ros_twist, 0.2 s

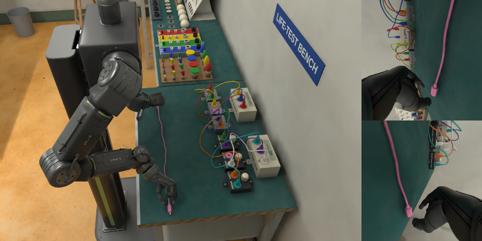R 182 -317 38, 1 -74 -67, 100 1 0, 14, tips 13 21 104, 13 57 105, 6 36 62, -9 34 55, -19 33 49. L 176 236 36, -1 74 -67, -100 -1 0, 14, tips 13 -21 105, 13 -58 106, 5 -36 62, -9 -34 55, -18 -33 50. Base. Camera 157 -894 1050, 8 70 -71, 99 -12 0

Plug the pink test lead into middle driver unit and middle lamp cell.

right_twist: {linear: {x: 0.004, y: -0.010, z: -0.058}, angular: {x: -0.01, y: 0.24, z: 0.06}}
right_gripper: {position: 0.013}
right_thumb: {thumb_x: 0.000, thumb_y: 0.000, thumb_z: 0.000}
right_index: {index_x: 0.000, index_y: 0.000, index_z: 0.000}
right_middle: {middle_x: 0.000, middle_y: 0.000, middle_z: 0.000}
right_ring: {ring_x: 0.000, ring_y: 0.000, ring_z: 0.000}
right_little: {little_x: 0.000, little_y: 0.000, little_z: 0.000}
left_twist: {linear: {x: 0.000, y: -0.002, z: -0.057}, angular: {x: -0.01, y: 0.24, z: -0.11}}
left_gripper: {position: 0.013}
left_thumb: {thumb_x: 0.000, thumb_y: 0.000, thumb_z: 0.000}
left_index: {index_x: 0.000, index_y: 0.000, index_z: 0.000}
left_middle: {middle_x: 0.000, middle_y: 0.000, middle_z: 0.000}
left_ring: {ring_x: 0.000, ring_y: 0.000, ring_z: 0.000}
left_little: {little_x: 0.000, little_y: 0.000, little_z: 0.000}
cmd_vel: {linear: {x: 0.000, y: 0.000}, angular: {z: 0.00}}
